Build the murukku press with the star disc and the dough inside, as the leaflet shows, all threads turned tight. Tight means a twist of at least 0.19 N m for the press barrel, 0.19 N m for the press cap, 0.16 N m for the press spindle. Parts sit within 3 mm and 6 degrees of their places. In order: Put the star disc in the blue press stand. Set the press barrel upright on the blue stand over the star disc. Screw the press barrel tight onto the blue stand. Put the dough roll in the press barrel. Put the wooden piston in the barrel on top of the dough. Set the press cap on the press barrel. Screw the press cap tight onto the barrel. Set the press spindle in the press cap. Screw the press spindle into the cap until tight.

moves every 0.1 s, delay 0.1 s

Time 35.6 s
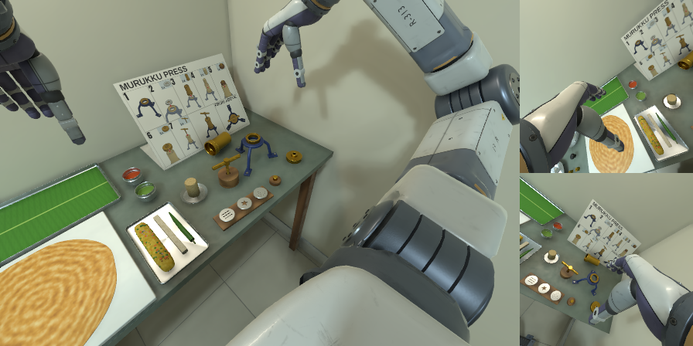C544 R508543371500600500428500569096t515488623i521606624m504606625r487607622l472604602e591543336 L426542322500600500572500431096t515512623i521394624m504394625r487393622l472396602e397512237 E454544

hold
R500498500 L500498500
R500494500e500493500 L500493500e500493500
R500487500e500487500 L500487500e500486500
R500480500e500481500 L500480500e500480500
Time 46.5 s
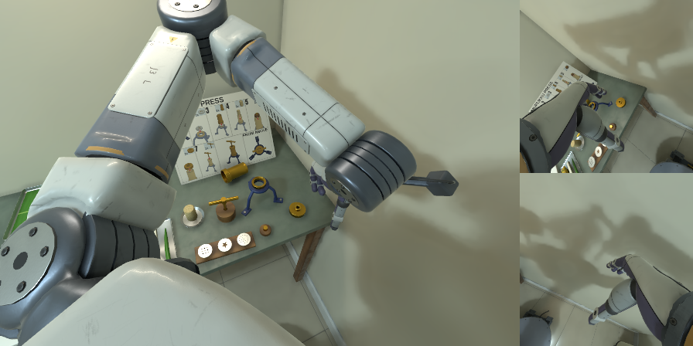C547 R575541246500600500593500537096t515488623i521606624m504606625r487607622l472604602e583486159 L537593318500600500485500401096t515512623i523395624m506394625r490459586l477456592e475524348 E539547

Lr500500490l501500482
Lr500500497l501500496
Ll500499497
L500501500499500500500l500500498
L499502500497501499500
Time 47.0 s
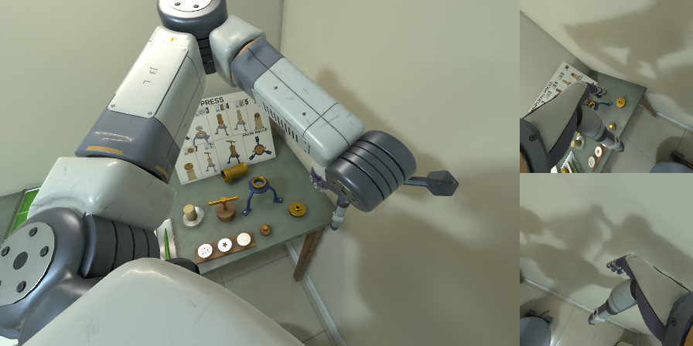C547 R575541246500600500593500537096t515488623i521606624m504606625r487607622l472604602e583486159 L537593318500600500485500401096t515512623i523394624m506394625r490460566l479461561e475524348 E539547

L499504501494502499500l500500499e487513507
L498505502492503498500e481521509
L497507504491503497500e475526511
L496508505490504496500e470528510
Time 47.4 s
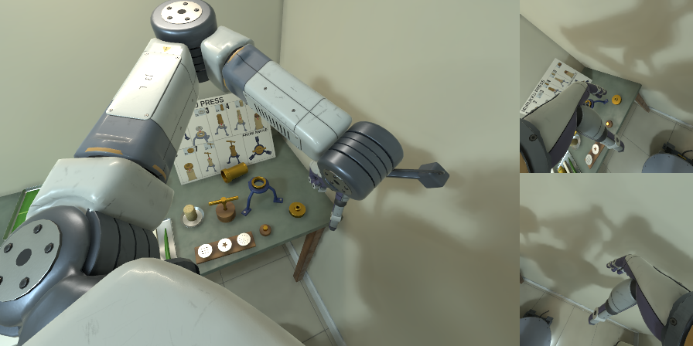C547 R575541246500600500593500537096t515488623i521606624m504606625r487607622l472604602e583486159 L536595318502600491482491402096t515512623i523394624m506394625r490460566l478461560e470529350 E539547

L494508508489504495500e463533509
L491509511489504494500e456534506
L487509515490503493500e450534502
L483509520491503492500e446535496
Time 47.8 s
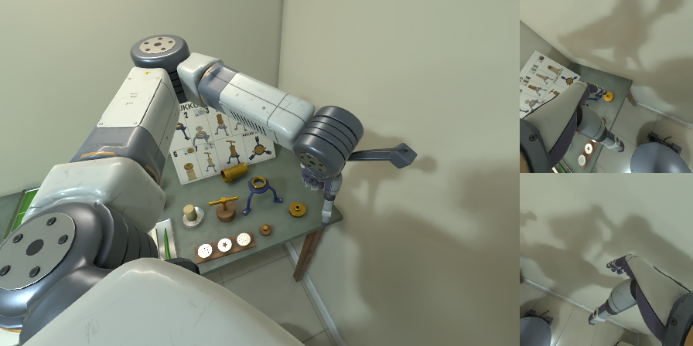C547 R575541246500600500593500537096t515488623i521606624m504606625r487607622l472604602e583486159 L534598321508597476476478405096t515512623i523394624m506394625r490460566l478461559e455541353 E539547

Re500499500 L479509524494502492500e442532491
L473510528497502493500e441527484
Re500501500 L468510530500501495500e441521479
L462509532503501496500e440513474
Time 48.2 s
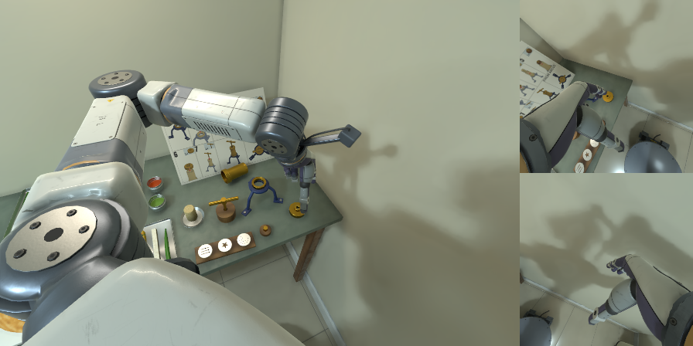C547 R575542246500600501593500537096t515488623i521606624m504606625r487607622l472604602e583487159 L525603331517593468470474408096t515512623i523394624m506394625r490460566l478461559e432555350 E539547

L458508532506501498500e443509470
L455505532508501500500e446501467
L453504530509501502500e453491466
L453503527510502504500e458485466
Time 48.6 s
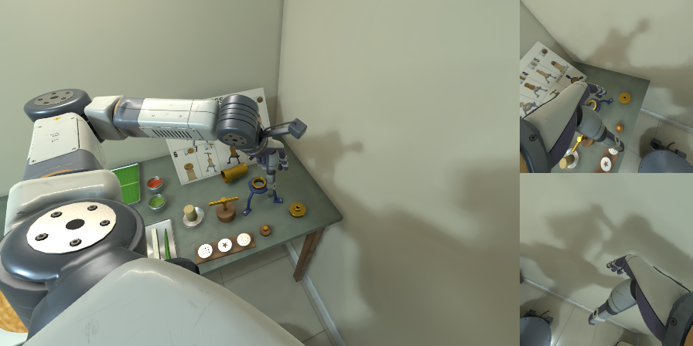C547 R575541246500600500593500537096t515488623i521606624m504606625r487607622l472604602e583486159 L507606345518595476468483407096t515512623i523394624m506394625r490460566l478461559e409559338 E539547

L456499523511503506500
L460497520511503507500
L464496517510503507500
Re501500500 L469496514508503507500e483480479
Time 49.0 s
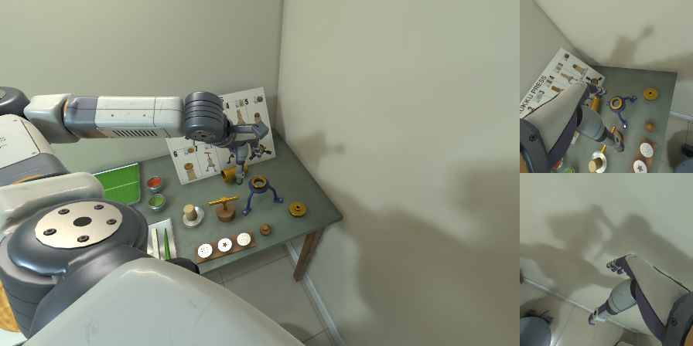C547 R575541246500600500593500537096t515488623i521606624m504606625r487607622l472604602e583486159 L489605355510599490465494406096t515512623i523394624m506394625r490460566l478461559e394551325 E539547

L475496510507503507500e487480483
L481496507505502506500e492485488
L489496505504501503500e496490492
L494498503e497495495
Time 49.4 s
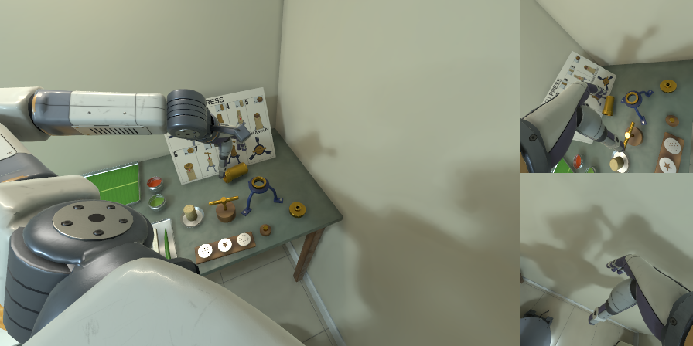C547 R575541246500600500593500537096t515488623i521606624m504606625r487607622l472604602e583486159 L479603359501600499462499407096t515512623i523394624m506394625r490460566l478461559e388544317 E539547

hold
hold
hold
hold
L500500498500503501500t500489501i500515501m500512500
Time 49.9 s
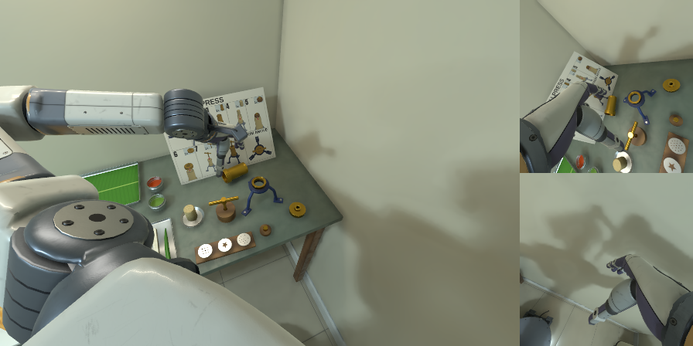C547 R575541246500600500593500537096t515488623i521606624m504606625r487607622l472604602e583486159 L478603359500600500462500407096t515512623i523394624m506394625r490460566l478461559e388543316 E539547

L500501496500507501500
L498505492500512500500t500487501i501512500m500512500
L497511489500517500500t500488500i501510500m500512500
L497516486500522500500t500489500i500505500m500511500
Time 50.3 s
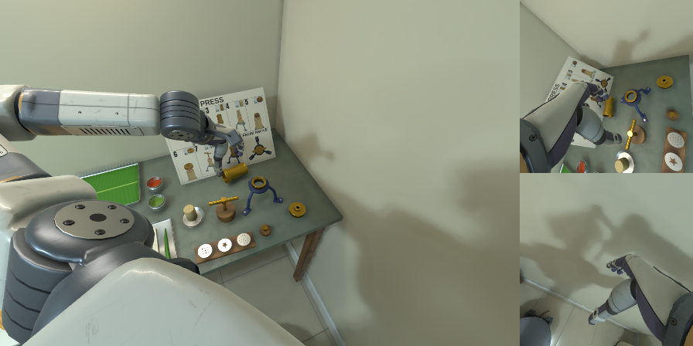C547 R575541246500600500593500537096t515488623i521606624m504606625r487607622l472604602e583486159 L477604357500600500451500413075t515499625i524411625m506408625r490460566l478461559e386541314 E539547

L497520484500526500500t500496500i500505500m500505500
L496523483500528499500i500501500
L496524483499528500500t500494500i500504500m500503500r500500499
L496524483499528500500t500497500i500501500m500502500r500499500
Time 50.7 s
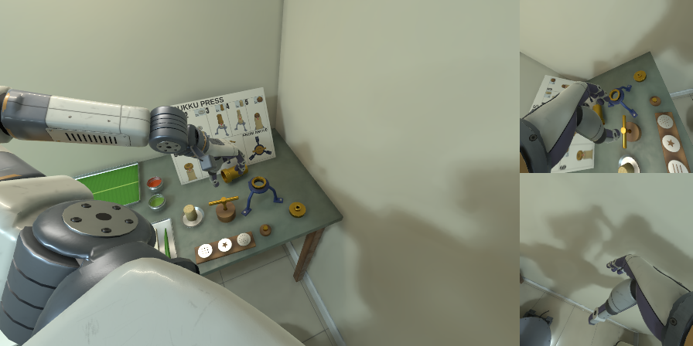C547 R575541246500600500593500537096t515488623i521606624m504606625r487607622l472604602e583486159 L476613350500600500422500437061t515492625i524417625m506415625r490460566l478461559e385535309 E539547

L496524483500528500500t500494500i500504500m500504500r500500499
L496525484501527500500t500501500i500499500m501500500r500500501
L496525483501528500500
L496526483500528500500m500499500
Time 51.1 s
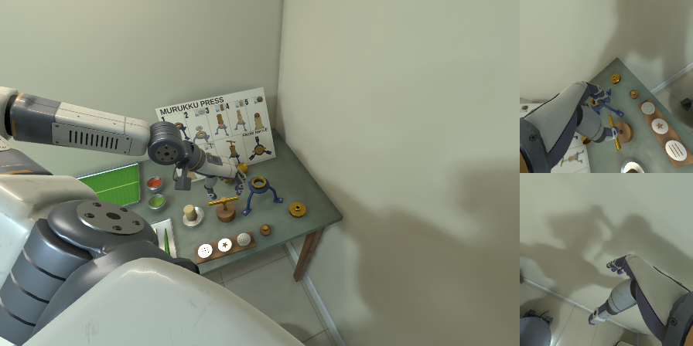C547 R575541246500600500593500537096t515488623i521606624m504606625r487607622l472604602e583486159 L474623343499600500404499471054t515488625i524419626m506418625r490460566l478461559e386532310 E539547

L496526483500528500500
L497525483500528500500
L497525483500528500500
L496526483500528500500
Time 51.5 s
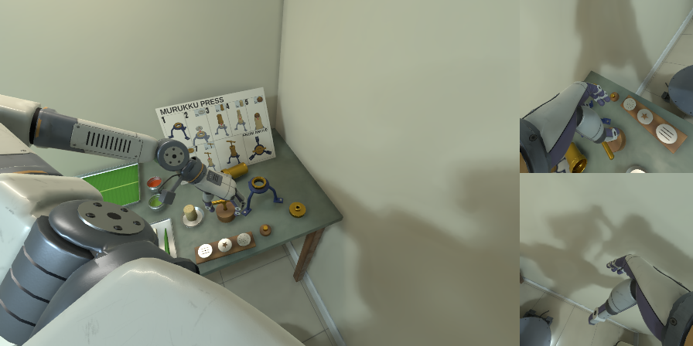C547 R575541246500600500593500537096t515488623i521606624m504606625r487607622l472604602e583486159 L473634336500600500401499510057t515489625i524417625m506418625r490460567l478461559e387538315 E539547

L496526484500527500500
L497527484500528500500
L497527484500526500500
L497524487500523500500
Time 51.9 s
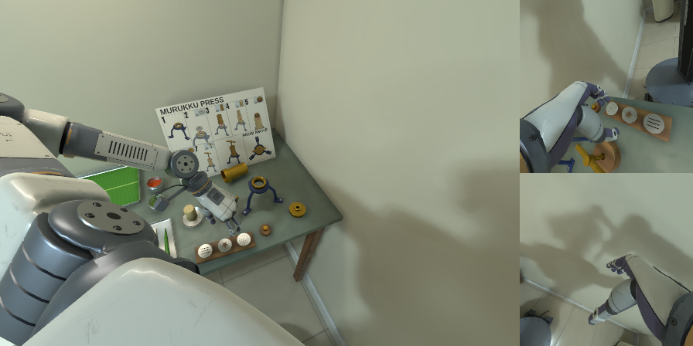C547 R575541246500600500593500537096t515488623i521606624m504606625r487607622l472604602e583486159 L471645329500600500412500548057t515489625i524417625m506418625r490460567l478461559e390547320 E539547

L497521489500519500500
L498515492500513500500
L499510495500507500500
L499505498
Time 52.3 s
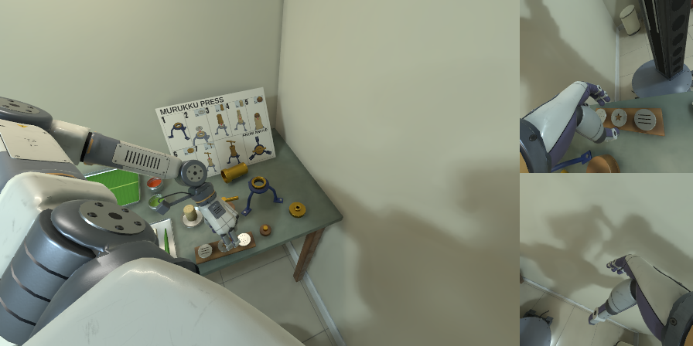C547 R575541246500600500593500537096t515488623i521606624m504606625r487607622l472604602e583486159 L470653325500600500426500567057t515489625i524417625m506418625r490460567l478461559e393555324 E539547

hold
L500500500
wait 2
L500502500
L500506501
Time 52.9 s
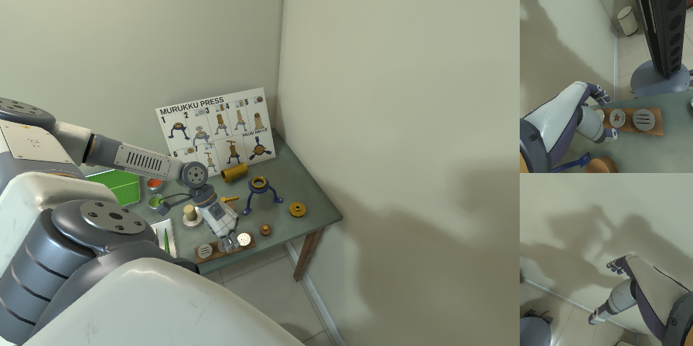C547 R575541246500600500593500537096t515488623i521606624m504606625r487607622l472604602e583486159 L470654325500600500427500568057t515489625i524417625m506418625r490460567l478461559e394556325 E539547

L500511501500501500500
L501515501
L501518501
L500518501
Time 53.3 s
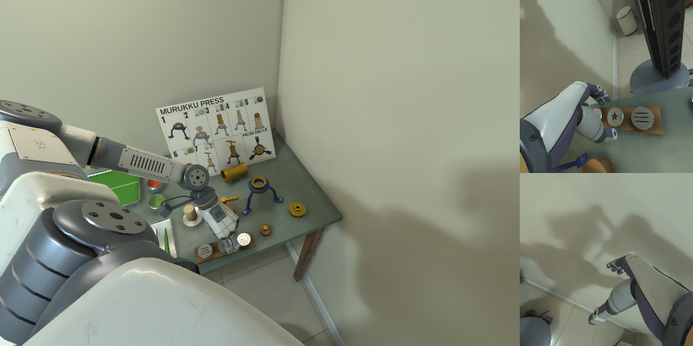C547 R575541246500600500593500537096t515488623i521606624m504606625r487607622l472604602e583486159 L471657325500600500427500569057t515489625i524417625m506418625r490460567l478461559e395558326 E539547

L500513500
L500508500
L500504500
hold
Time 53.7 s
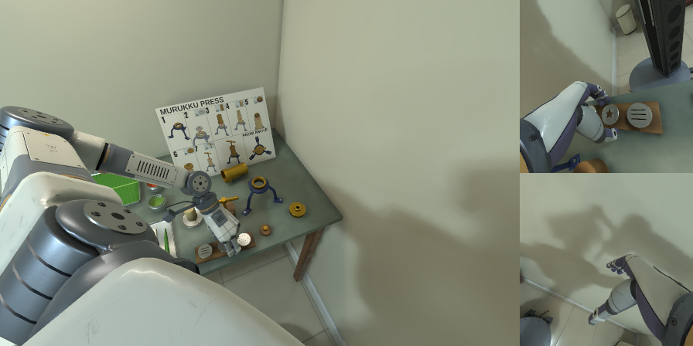C547 R575541246500600500593500537096t515488623i521606624m504606625r487607622l472604602e583486159 L471663325500600500427500569057t515489625i524417625m506418625r490460567l478461559e397562327 E539547

hold
Lt500495500i500505500m500505500
hold
Lt500495500i500505500m500505500
Lt500496500i500505500m500505500
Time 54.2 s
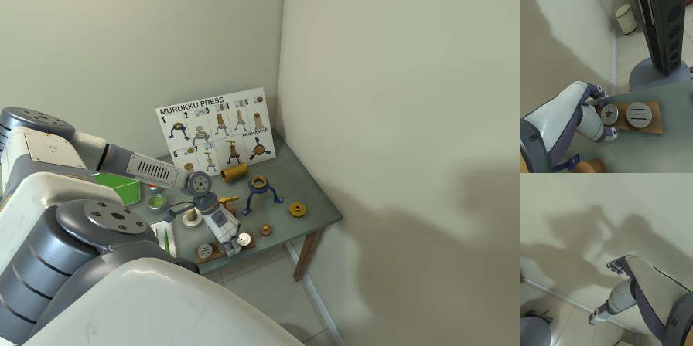C547 R575541246500600500593500537096t515488623i521606624m504606625r487607622l472604602e583486159 L471664325500600500427500569050t515486625i524421626m506421625r490460567l478461559e397562327 E539547

Lt500496500i500505500m500505500
Lt500496500i500506500m500505500
Lt500496500i500506500m500505500
Lt500499500i500501500m500501500
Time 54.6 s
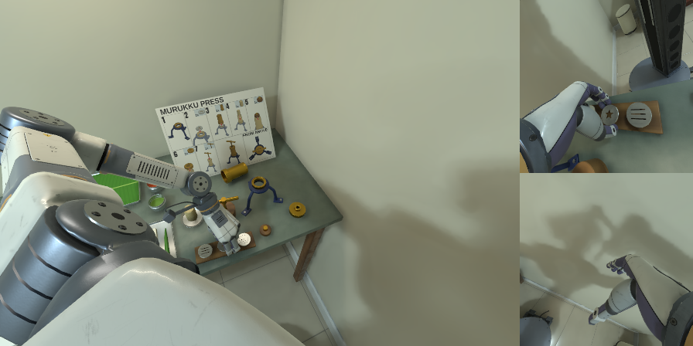C547 R575541246500600500593500537096t515488623i521606624m504606625r487607622l472604602e583486159 L471664325500600500427500569040t515482625i524427626m506427626r490460567l478461559e397562327 E539547

Lt500494499i499502499m500502499r500500499
Lt501489498i499503499m500504498r500500497l501500497
Lt501487498i499505499m500505498
L500496499500499501500r500500497
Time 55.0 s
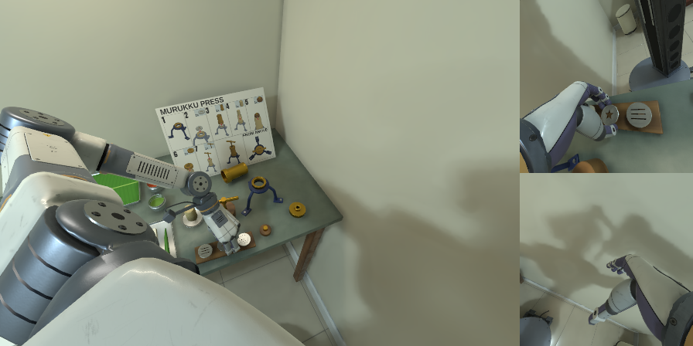C547 R575541246500600500593500537096t515488623i521606624m504606625r487607622l472604602e583486159 L471664326500600500427500569038t515481625i524428625m506428625r490460565l479461559e397562327 E539547

L500491499t501488498i500507499m500506499r500500497l501499497
L500483501r500500497
L502475504i499507499r500500497l500499498
L506467512m500506498r500500497l500500498
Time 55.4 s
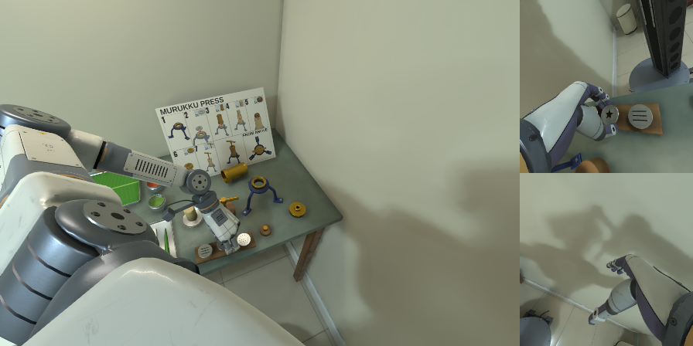C547 R575541246500600500593500537096t515488623i521606624m504606625r487607622l472604602e583486159 L471660325499600500427499568037t515480624i524428625m506428626r490460561l479460555e396560327 E539547

L511463520499499500500
L516466529499498500500r500499498l500499498
L521470537500498500500
L524476543500498500500
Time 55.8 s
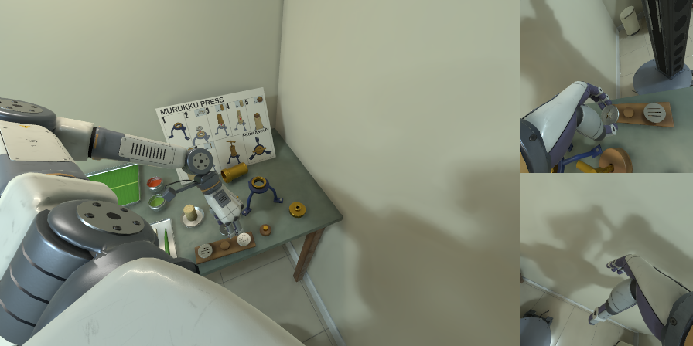C547 R575541246500600500593500537096t515488623i521606624m504606625r487607622l472604602e583486159 L475646333499600500426500567037t515481625i524428626m506428625r491460558l479460552e395556326 E539547

L525481546500498500500r499499499l500499499
L526487548500498500500e525519520
L526491547500498500500e530518522
L525495545500497500500t500488498r500499499
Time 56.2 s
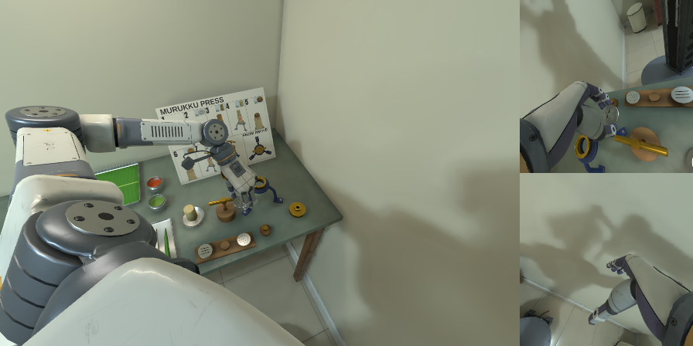C547 R575541246500600500593500537096t515488623i521606624m504606625r487607622l472604602e583486159 L485638352500600500424500565037t515481625i524428626m506428625r490459557l478458551e402563332 E539547

L524498542
L520501535501498500500
L515503527
L509504518501499500500
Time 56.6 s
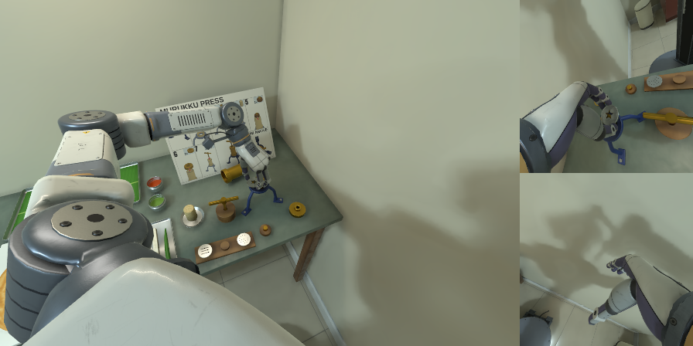C547 R575541246500600500593500537096t515488623i521606624m504606625r487607622l472604602e583486159 L494637369500600499422500563037t515481625i524428626m506428625r490458556l478458551e415570340 E539547

L505504510
hold
L501501501
L500500500
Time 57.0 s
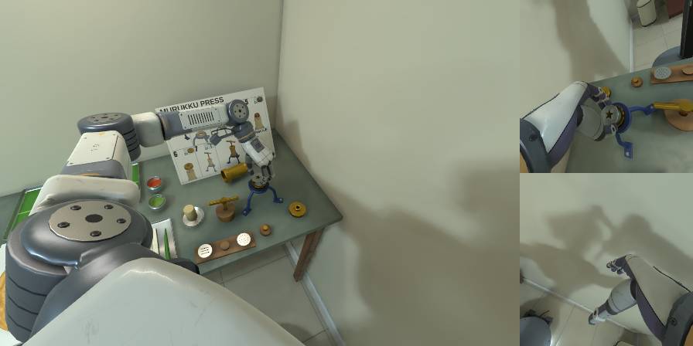C547 R575541246500600500593500537096t515488623i521606624m504606625r487607622l472604602e583486159 L497638374500600500421500562037t515481625i524428626m506428625r490458556l478458551e420573342 E539547

hold
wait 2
L501501500
L501503499
L501506499
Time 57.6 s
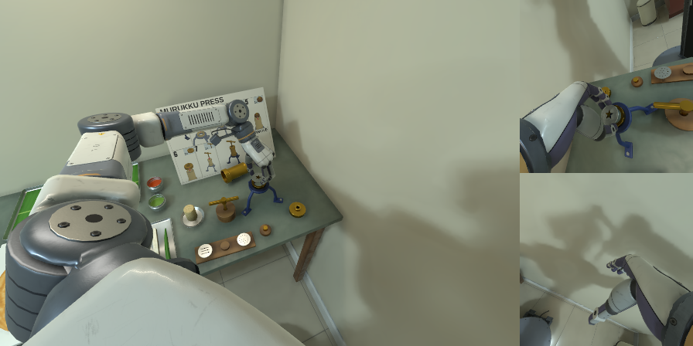C547 R575541246500600500593500537096t515488623i521606624m504606625r487607622l472604602e583486159 L497638374500600500421500562037t515481625i524428626m506428625r490458556l478458551e420573342 E539547

L501508499
L500507500
L500505500
hold
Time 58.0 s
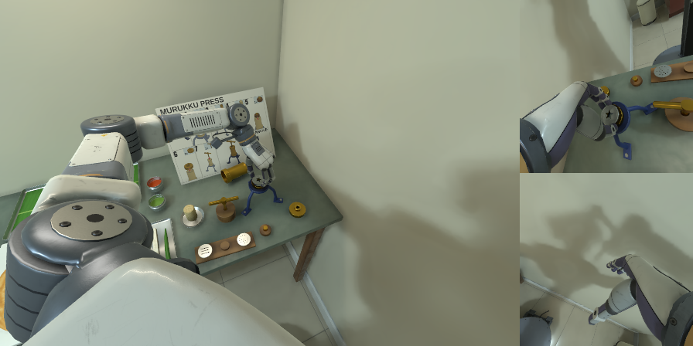C547 R575541246500600500593500537096t515488623i521606624m504606625r487607622l472604602e583486159 L497641374500600500421500562037t515481625i524428626m506428625r490458556l478458551e420574342 E539547

hold
hold
Lt501494499i500503499m500503499
L500500500500501500500t500501500i500501500m500501500
Lt500502500i500498500m500498500
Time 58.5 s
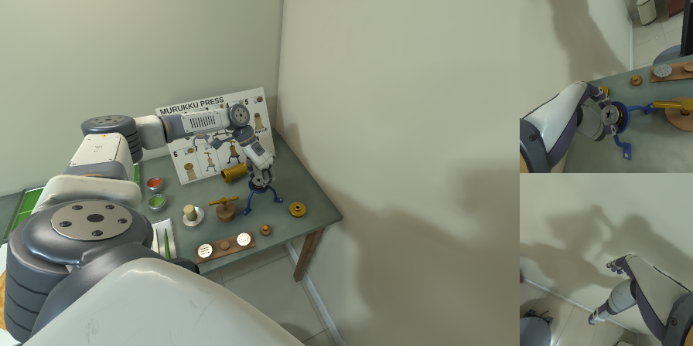C547 R575541246500600500593500537096t515488623i521606624m504606625r487607622l472604602e583486159 L497641374500600500421500562038t515481625i524428625m506428625r490458556l478458551e420574342 E539547

L500499500t500503500i500495500m500495500
L500495500t500509500i500488500m500488500r500501502l500501501
L499489501500499500500t500511500i500487500m500487500r500503503l501503503
L497482504501500501500t500507500r500501506l500501504
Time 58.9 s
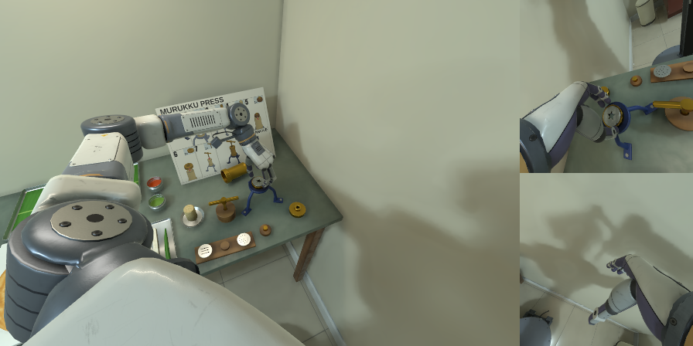C547 R575541246500600500593500537096t515488623i521606624m504606625r487607622l472604602e583486159 L497640374500600500422500562054t515488625i524419626m506420625r490459557l478459552e420574342 E539547

L494478508501501503500i500497500r500500504l500501503
L487483516502504507500m500499500r500501503
L479493525502506510500r500500502l500500503
L475504532503508512500r500500502e519495510
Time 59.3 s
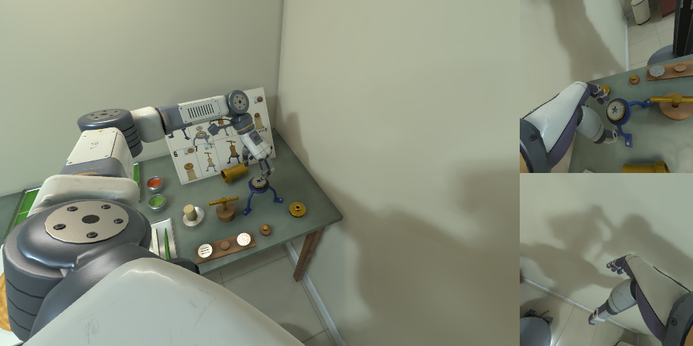C547 R575541246500600500593500537096t515488623i521606624m504606625r487607622l472604602e583486159 L493633379493600502424493565064t515493625i524414626m506413625r490461563l478461555e421571343 E539547

L473512535504509513500r500500502l500500503
L472517535505509513500r500500502
L473521533505508513500l501500501
L476521528505507511500l501500501
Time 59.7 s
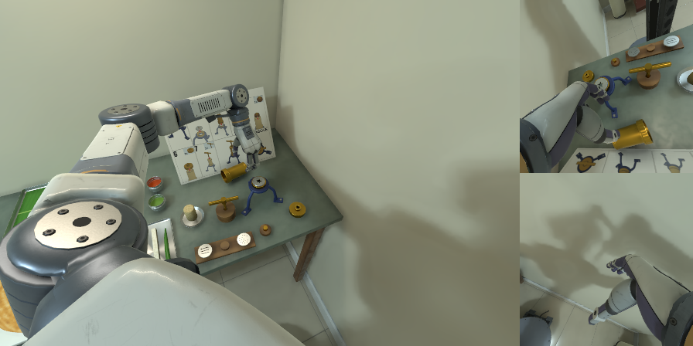C547 R575541246500600500593500537096t515488623i521606624m504606625r487607622l472604602e583486159 L481638393477597509435477573064t515493625i524414626m506413625r490460565l478461559e429570347 E539547

L481520523505506509500
L487517516504505507500
L493512509502503504500
L497506504
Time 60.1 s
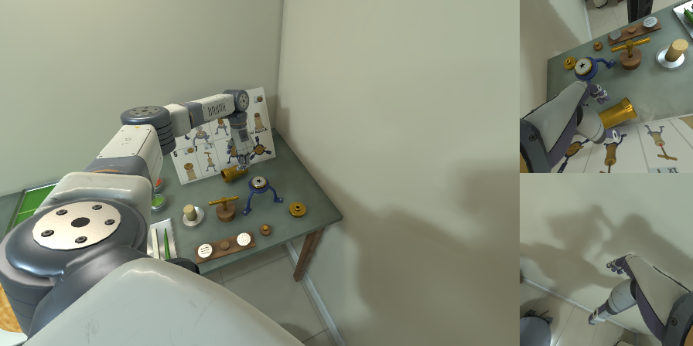C547 R575541246500600500593500537096t515488623i521606624m504606625r487607622l472604602e583486159 L474645402467593517444466576064t515493625i524414626m506413625r490460566l479461559e438573349 E539547

hold
hold
hold
L500503500
L500507500
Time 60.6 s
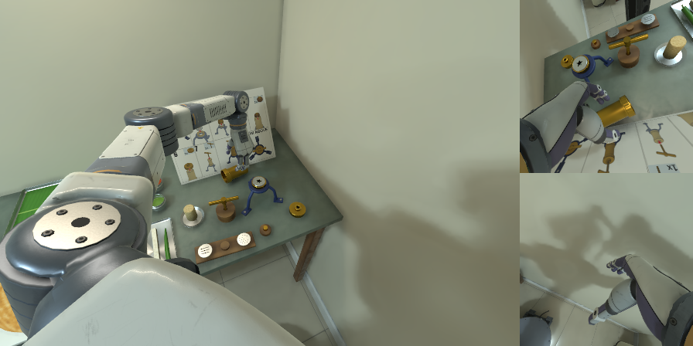C547 R575541246500600500593500537096t515488623i521606624m504606625r487607622l472604602e583486159 L473646403466593517445466576064t515493625i524414626m506413625r490460566l479461559e439573349 E539547

L500512500
L500516500
L500521499
L500524500
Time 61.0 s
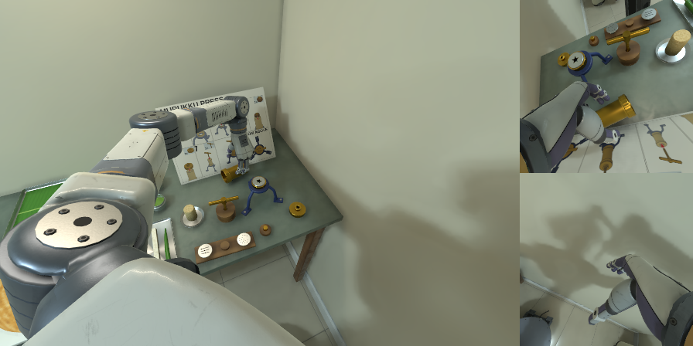C547 R575541246500600500593500537096t515488623i521606624m504606625r487607622l472604602e583486159 L473651402466593517445466576064t515493625i524414626m506413625r490460566l479461559e441575349 E539547

L501524500
L501519500
L500513500
L499508500
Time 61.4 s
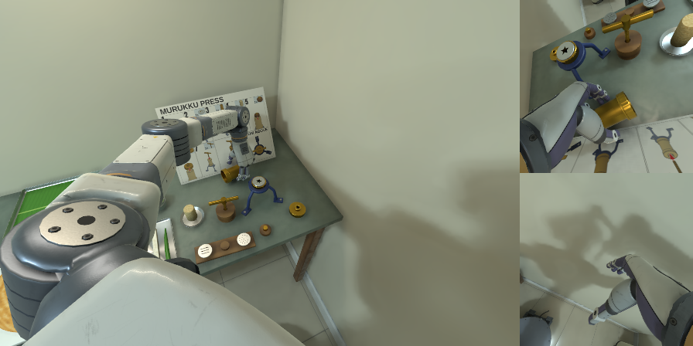C547 R575541246500600500593500537096t515488623i521606624m504606625r487607622l472604602e583486159 L473661402466593517445466576064t515493625i524414626m506413625r490460566l479461559e445580348 E539547

L500504500
hold
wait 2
Lt500496500i500504500m500505500
hold
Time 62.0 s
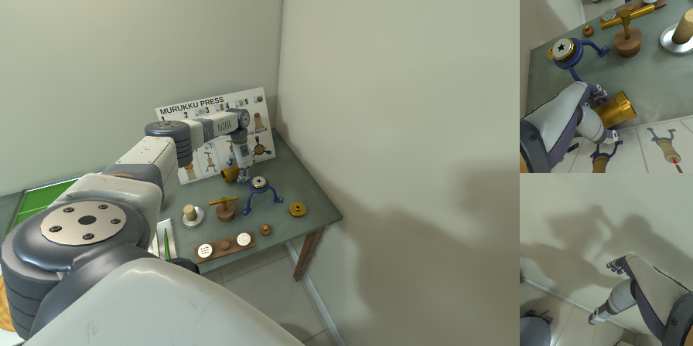C547 R575541246500600500593500537096t515488623i521606624m504606625r487607622l472604602e583486159 L473662402466593517445466576064t515493625i524414626m506413625r490460566l479461559e446581348 E539547

Lt500496500i500504500m500505500
Lt500496500i500505500m500505500
Li500505500m500505500
Lt500496500i500505500m500505500
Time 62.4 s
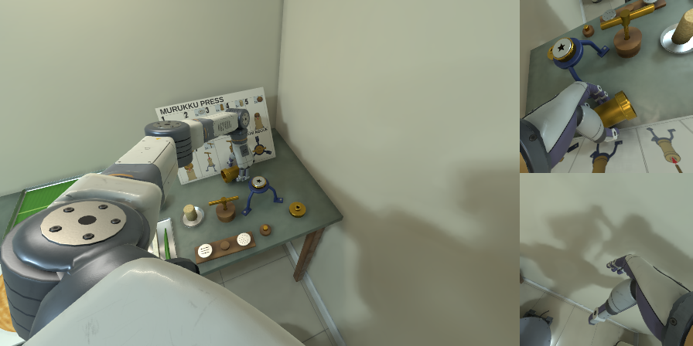C547 R575541246500600500593500537096t515488623i521606624m504606625r487607622l472604602e583486159 L473662402466593517445466576054t515488625i524419626m506420625r490460566l479461559e446581348 E539547

Lt500496500i500505500m500499500
Lt500496500i500506500m500498500
Lt500495499i499504499m500503499
Lt501480496i499510498m500512498r500499498l500500498
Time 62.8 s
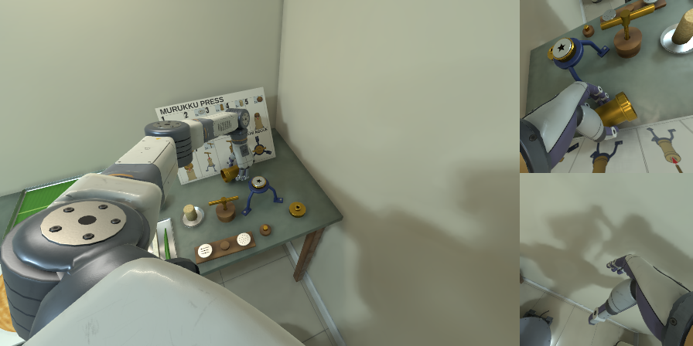C547 R575541246500600500593500537096t515488623i521606624m504606625r487607622l472604602e583486159 L473662402466593517445466576048t515485625i524424626m506421625r490460566l479461559e446581348 E539547

Lt503466491i498517496m500517495r500500497
Lt504463488i498520495m500518494r500500497l501500497
L500497500t504462488i498522495m499519494r500500497
L500492500r500500497l501499498
